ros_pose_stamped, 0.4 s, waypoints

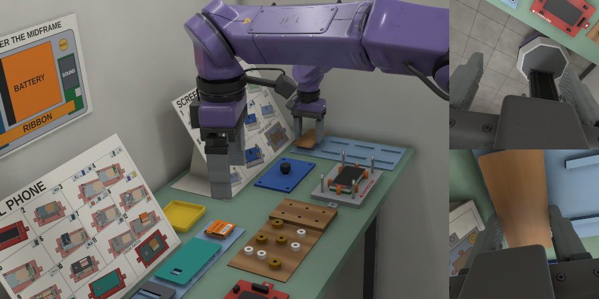R 487 -643 36, 1 0 -100, -95 32 0, 57. L 518 276 394, 0 0 -100, 0 -100 0, 94. Base. Camera 328 1031 803, 22 -88 -43, -97 -21 -7
right_pose: {position: {x: 0.4875, y: -0.6429, z: 0.0357}, orientation: {x: -0.585, y: 0.811, z: -0.001, w: 0.002}}
right_gripper: {position: 0.0572}
left_pose: {position: {x: 0.5181, y: 0.2762, z: 0.3943}, orientation: {x: -1.000, y: 0.000, z: 0.000, w: 0.000}}
left_gripper: {position: 0.0940}
base: {forward: 0.0000, left: 0.0000, turn_left: 0.000}

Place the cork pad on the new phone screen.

right_pose: {position: {x: 0.4726, y: -0.6121, z: 0.1135}, orientation: {x: -0.584, y: 0.812, z: -0.002, w: -0.001}}
right_gripper: {position: 0.0514}
left_pose: {position: {x: 0.5177, y: 0.2769, z: 0.3943}, orientation: {x: -1.000, y: 0.000, z: -0.001, w: 0.000}}
